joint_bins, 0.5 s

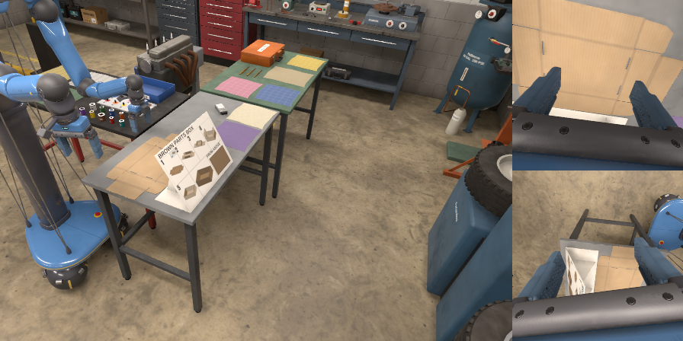R joints 11 76 33 5 -106 -115, 753 -325 448, 5 8 -100, -96 -26 -7, 94. L joints -1 16 98 0 -114 1, 523 211 195, 0 0 -100, 0 100 0, 94. Torso joints 845. Base. Camera 1546 -928 1093, -26 74 -62, 92 38 6

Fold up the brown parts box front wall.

127 129 127 127 129 129 255 129 128 127 128 129 127 255 128 131 141 120
